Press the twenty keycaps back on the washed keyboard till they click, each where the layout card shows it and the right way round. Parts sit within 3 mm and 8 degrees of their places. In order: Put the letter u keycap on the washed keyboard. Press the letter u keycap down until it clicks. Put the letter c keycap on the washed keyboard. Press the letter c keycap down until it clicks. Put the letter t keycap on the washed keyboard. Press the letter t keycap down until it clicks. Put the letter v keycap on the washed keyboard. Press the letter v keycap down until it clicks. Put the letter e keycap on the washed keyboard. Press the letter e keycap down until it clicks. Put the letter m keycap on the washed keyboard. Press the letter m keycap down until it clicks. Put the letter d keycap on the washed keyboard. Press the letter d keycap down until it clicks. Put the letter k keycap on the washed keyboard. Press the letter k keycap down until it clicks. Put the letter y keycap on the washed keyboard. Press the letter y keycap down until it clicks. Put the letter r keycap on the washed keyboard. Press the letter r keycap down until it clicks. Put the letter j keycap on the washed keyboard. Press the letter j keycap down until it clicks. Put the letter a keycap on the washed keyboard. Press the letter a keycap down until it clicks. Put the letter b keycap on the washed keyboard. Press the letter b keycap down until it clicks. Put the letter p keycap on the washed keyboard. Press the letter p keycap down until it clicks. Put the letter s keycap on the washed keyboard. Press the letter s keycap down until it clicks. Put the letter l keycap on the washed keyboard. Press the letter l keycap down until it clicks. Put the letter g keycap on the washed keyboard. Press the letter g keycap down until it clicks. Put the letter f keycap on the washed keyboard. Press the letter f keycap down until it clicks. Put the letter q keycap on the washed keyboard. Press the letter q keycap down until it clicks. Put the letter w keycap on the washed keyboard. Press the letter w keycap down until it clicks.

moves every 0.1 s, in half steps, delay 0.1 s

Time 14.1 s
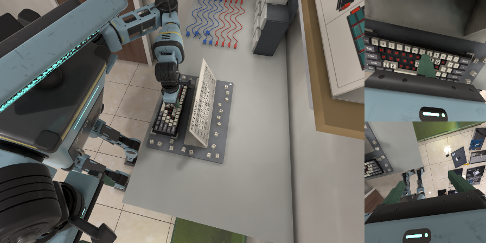C562 R451613254501600500476501403110e383558216 L490683367514599497477500403000e481620444

L500508500
L500514500
L500516500
L500516500
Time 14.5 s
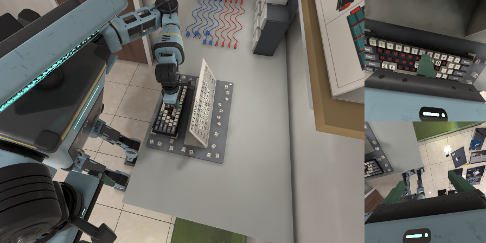C562 R451613254501600500476501403110e383558216 L490685367514599497477500403000e481621444

L500518500
L499520501
hold
hold
L500504500
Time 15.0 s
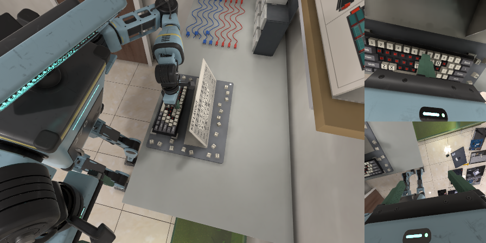C562 R451613254501600500476501403110e383558216 L490685367514599497477500403000e481621444

L500490500500504500500
L500468500500516500500
L500446500500532503526e492468509
L506426503502552504500e488460513
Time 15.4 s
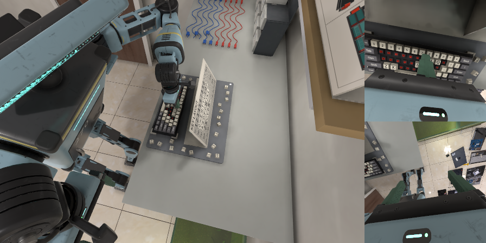C562 R451613254501600500476501403110e383558216 L490681367513599496469500405000e480618445

L513410504503568506500e488458510
L523406507506576505500e492464506
L535412513507578507500e497466497
L549424518509580505500
